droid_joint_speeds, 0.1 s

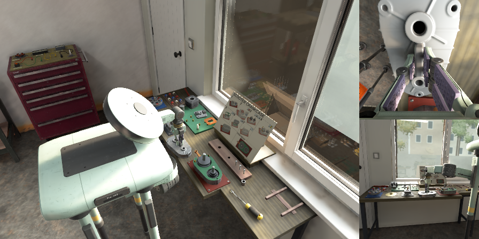R joints -109 101 93 104 80 84 -90, 495 417 50, 0 -1 -100, 100 10 0, 14. Torso joints 591. Base. Camera -6 -764 1209, 32 73 -60, 90 -43 -4

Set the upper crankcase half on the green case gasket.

[-0.02, 0.20, -0.22, -0.06, -0.23, 0.17, 0.04, 1.00, 0.001, 0.000, 0.000, 0.00]
